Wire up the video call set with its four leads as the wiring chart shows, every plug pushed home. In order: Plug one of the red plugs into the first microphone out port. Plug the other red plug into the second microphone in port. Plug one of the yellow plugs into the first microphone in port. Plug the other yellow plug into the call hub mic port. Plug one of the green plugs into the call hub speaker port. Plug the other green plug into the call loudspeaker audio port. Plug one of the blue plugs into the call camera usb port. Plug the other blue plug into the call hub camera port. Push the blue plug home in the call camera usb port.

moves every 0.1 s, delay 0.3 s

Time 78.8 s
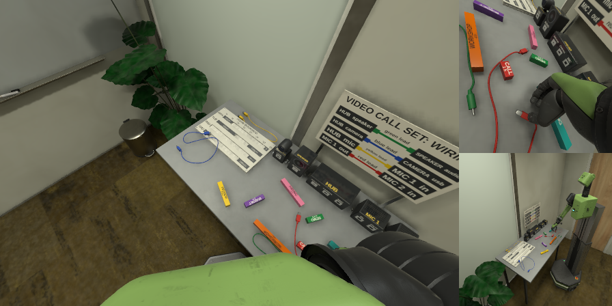C556 R601703263501598481509518598020t515530624i524565625m506564625r490540566e607590208 E491557

R500503500
R500503500
R500503499
R500503497
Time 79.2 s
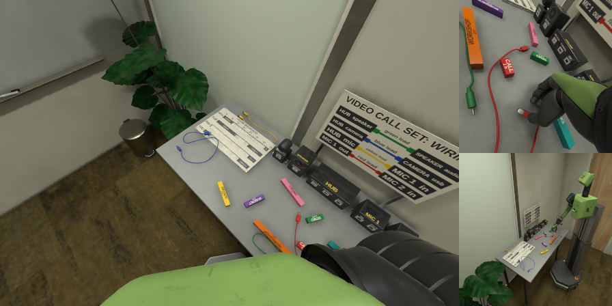C556 R601705263502598481510518598021t515529624i524565625m506564625r490540566e606592207 E491557

R500503496
R500503496
hold
Rt502501500
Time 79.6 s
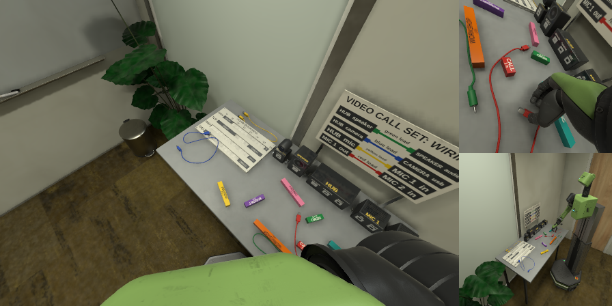C556 R601705262501598481509519598021t514529624i524565625m506564625r490540566e605592207 E491557

hold
hold
Rt502503500
hold
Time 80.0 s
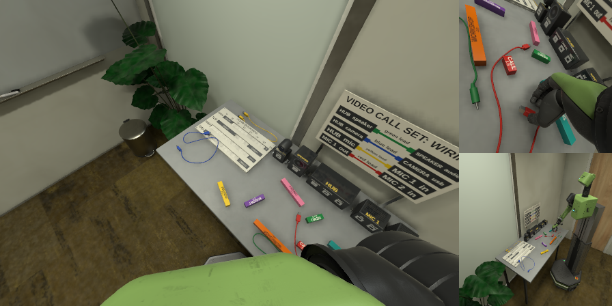C556 R601706261501598481509519598022t515528624i524565625m506564625r490540566e605592207 E491557

R500502500
R500502499
Rt501504500
R500502500
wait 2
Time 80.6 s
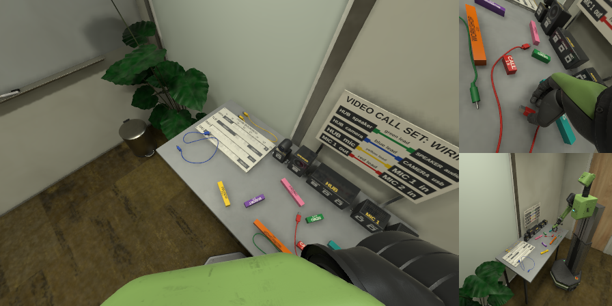C556 R601706260501598481509519598021t515528624i524565625m506564625r490540566e605592207 E491557

hold
Rt501504500
hold
R500502500
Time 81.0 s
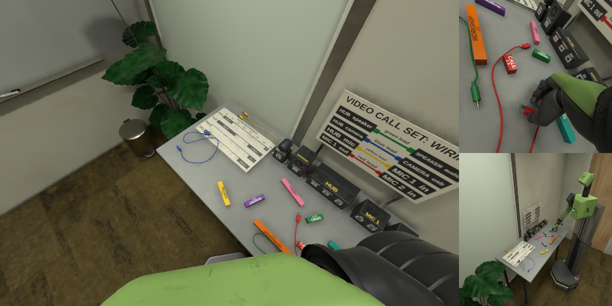C556 R601706260501598481509519598021t515528625i524565625m506564625r490540566e605592207 E491557

R499503499t501503499
Rt500499499
R500500499t499497499
Rt499497500
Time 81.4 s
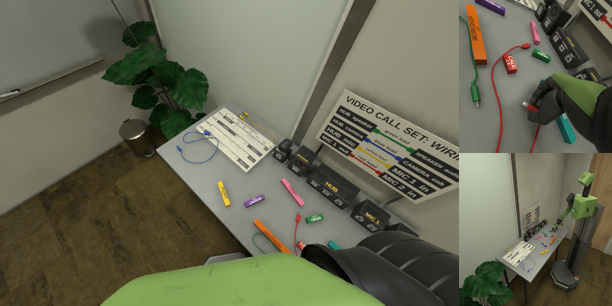C556 R601706260501598481509519598018t516532625i524565625m506564625r490540566e604593206 E491557

hold
hold
R500495501500499500500
R500490502500499501500
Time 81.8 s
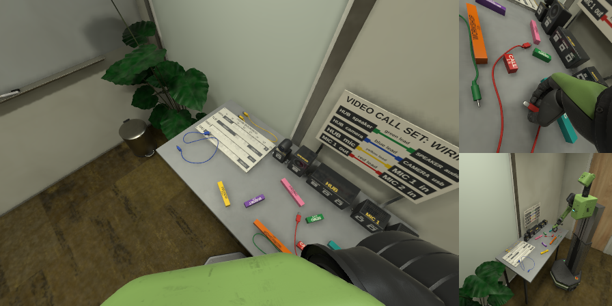C556 R601707260501598481509519598020t515530624i524565625m506564625r490540566e604593206 E491557

R500483505499499501500
R500477507498500501500
R500480509498500501500
R500486508
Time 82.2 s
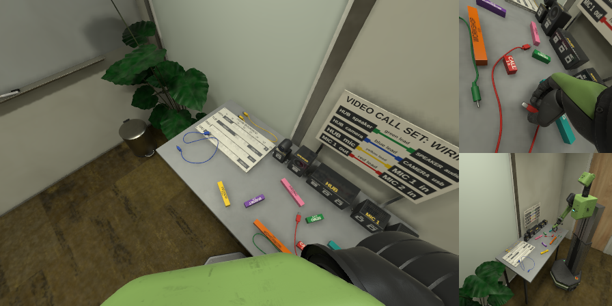C556 R601704260500598481508519598020t515529624i524565625m506564625r490540566e608589207 E491557

R500493505
hold
R500499499500500500500
hold
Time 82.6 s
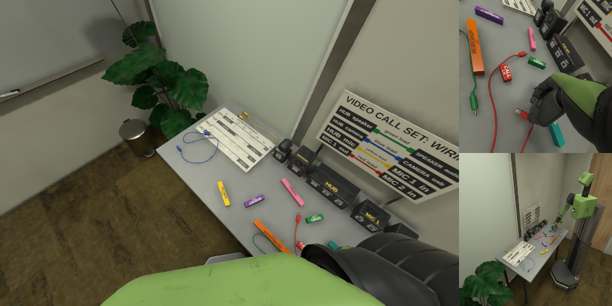C556 R601696264499598478508522597020t515529624i524565625m506564625r490540566e613583211 E491557

R500500500 B500500502
B500500512
B500500529
R499500501 B500500545
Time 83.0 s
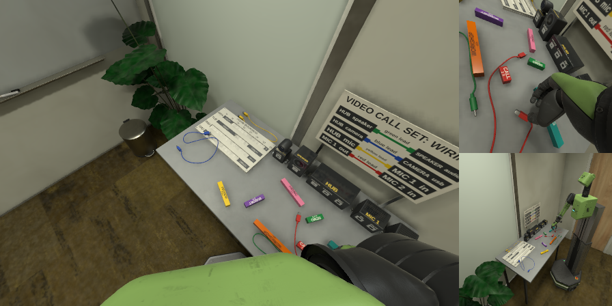C556 R601696264499598478508522597020t515529624i524565625m506564625r490540566e614583212 E491557

B500500551
B500500546
B500500531
B500500513
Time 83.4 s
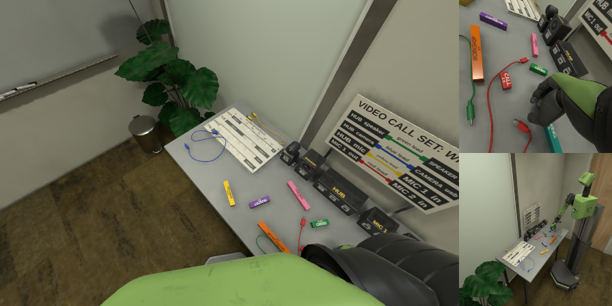C556 R601696264499598478508522597020t515529624i524565625m506564625r490540566e614583214 E491557

hold
hold
R500500500
hold
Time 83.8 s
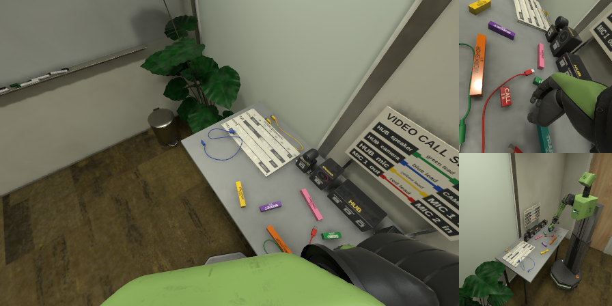C556 R601696264500598478508522597020t515529624i524565625m506564625r490540566e614583211 E491557

hold
hold
R505502486496503498500t500502500m500498500
R510504472493506496500t500504499i500499500m500498499
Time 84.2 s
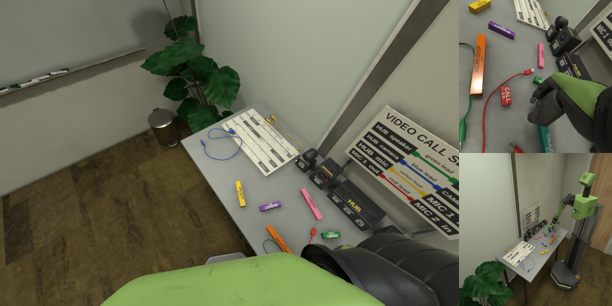C556 R601696264499598478508522597020t515529624i524565625m506564625r490540566e614583211 E491557

R511505467491508495500t502517495i499493498m500492497r500500498
R511505468492508495500t500502500i499500500m500499500r500500499
R510505471492508494500t501514495i499494498m499493497r500500498
R508504475493507494500t499493503i501501502m500502502r500500501
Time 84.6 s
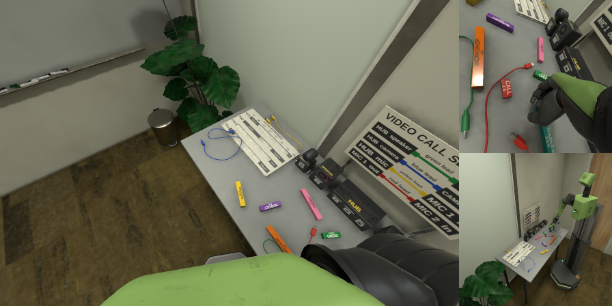C556 R604697256502596471514528595016t515532624i524564625m506563625r490540566e613582209 E491557

R505502484496504497500t500504499i500498500m500497500r500500501
R503500492t502514495i499493498m500493498r500501498
R501500497t500494501i500500501m500502501r500500501
R500500499500500500500t499490503i501502501
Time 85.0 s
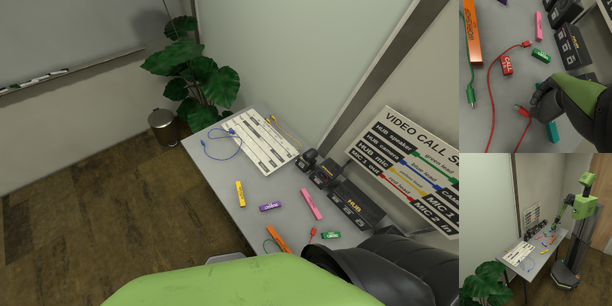C556 R609699244505592461527536589005t516540622i523560625m506558624r490540565e611582206 E491557

hold
hold
hold
hold
